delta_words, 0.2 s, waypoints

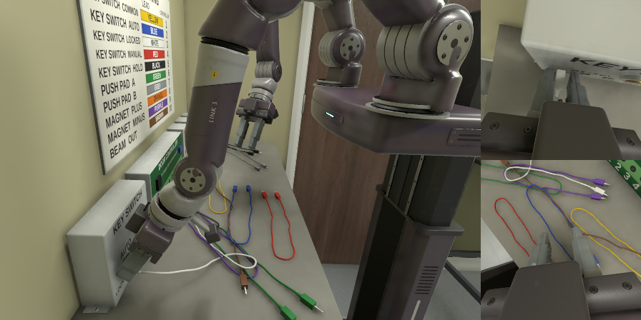R 24 229 722, -27 82 -50, -87 2 50, 31. L -180 356 384, -56 83 0, -1 0 100, 21. Base. Camera 419, 1 36 93, 100 -4 0

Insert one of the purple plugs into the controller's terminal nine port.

R left 30 down 12 near 19 cw 22 L right 39 up 39 near 1 tipaway 0 B500501500
